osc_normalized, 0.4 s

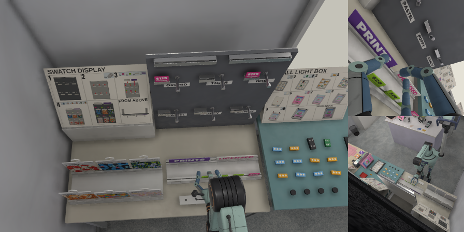R 519 25 123, 98 0 -18, 9 -87 49, 50, tips 0 -49 146, -6 -3 134, -37 22 147. Base. Camera 207 200 1425, 41 -2 -91, -5 -100 0

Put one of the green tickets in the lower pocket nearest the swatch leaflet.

[-0.014, 0.015, -0.263, 0.000, 0.000, 0.000, 0.29, 0.000, 0.000, 0.000, 0.000, 0.000, 0.000, 0.000, 0.000, 0.000, 0.000, 0.000, 0.000]
